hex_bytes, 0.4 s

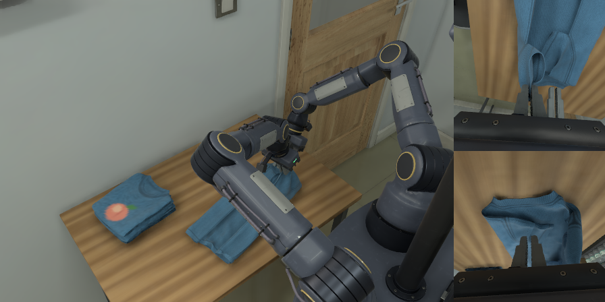R 150 1034 1014, -36 85 -40, 74 0 -68, 6. L 158 970 925, 23 95 22, -73 2 68, 4. Base. Camera 1105, -2 69 72, 100 2 0

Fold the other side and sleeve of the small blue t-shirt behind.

8D180068B8098707FFED780D92E86E8BA7C87F8F64800800800
